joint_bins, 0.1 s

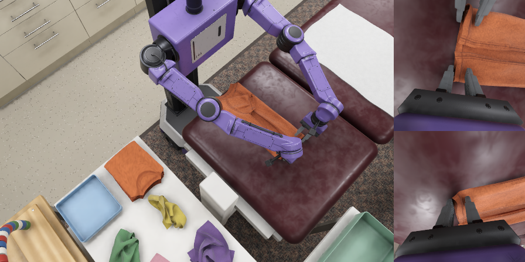R joints 73 -2 118 26 -77 -104 -33, 648 -56 785, -8 21 -97, -100 1 8, 29. L joints 78 8 95 33 73 93 -96, 649 70 786, -8 -34 -94, -100 1 8, 29. Torso joints 677. Base. Camera 721 -583 2024, -31 25 -92, 69 72 -4

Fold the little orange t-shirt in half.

126 131 127 135 129 127 132 69 128 130 128 132 128 128 130 68 128 128 128 128
